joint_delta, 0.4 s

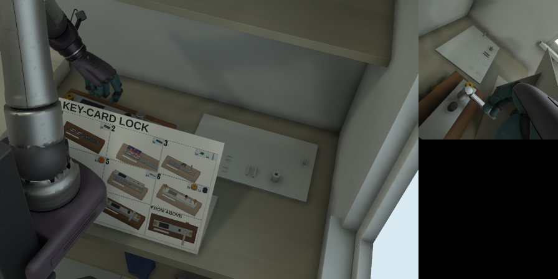R joints -38 24 -4 115 143 -62 -43, 403 106 998, 0 0 -100, 20 -98 0, 44, tips 15 17 124, 23 76 125, 6 76 125, -10 40 66, -21 39 60. Torso joints 739. Base. Camera -408 -542 1938, 63 26 -73, 46 -88 9

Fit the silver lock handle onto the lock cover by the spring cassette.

R429464551455534396506499t500500500i500500500m500500500r500500499l500500500 B500500500
